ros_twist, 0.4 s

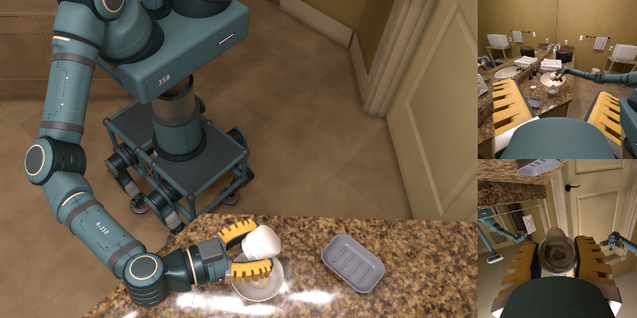R 656 -300 180, 46 88 -4, -89 46 0, 49. L 542 192 470, 18 -98 -7, -98 -18 -11, 87. Camera 834 -550 890, -39 42 -82, 72 70 2

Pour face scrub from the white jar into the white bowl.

right_twist: {linear: {x: -0.001, y: -0.001, z: 0.504}, angular: {x: 0.00, y: 0.00, z: 0.00}}
right_gripper: {position: 0.040}
left_twist: {linear: {x: 0.000, y: 0.000, z: 0.000}, angular: {x: 0.00, y: 0.00, z: 0.00}}
left_gripper: {position: 0.087}
